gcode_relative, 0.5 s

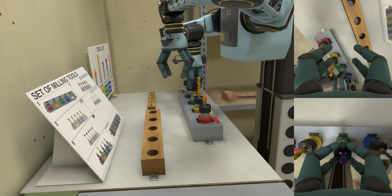R 249 -31 141, 0 0 -100, 3 -100 0, 15, tips 20 -16 129, 19 15 130, -19 16 130, -19 -17 130. L 344 158 236, 0 0 -100, 90 -44 0, 46, tips 18 31 131, 19 -31 131, -19 -31 130, -19 31 131. Base. Camera 406 880 376, 6 -95 -29, -100 -3 -9

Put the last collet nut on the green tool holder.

T1 G91 G1 X0.2 Y0.3 Z-18.3 A0.0 B0.0 C0.0 S0.3
